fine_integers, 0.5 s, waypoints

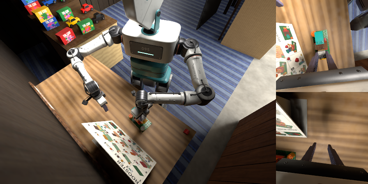R 448 -220 83, 0 0 -100, -46 -89 0, 51. L 444 78 118, 0 0 -100, -88 47 0, 30. Base. Camera 749 195 938, -50 -22 -84, -34 94 -4
44802,-21999,8300,-30522,7415,-21,5140,44390,7802,11816,16157,-26934,-47,3040,0,0,0

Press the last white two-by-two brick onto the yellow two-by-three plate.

44785,-22009,8306,-30475,7583,11,5140,44311,7775,10758,16281,-26865,-39,0,1,1,3
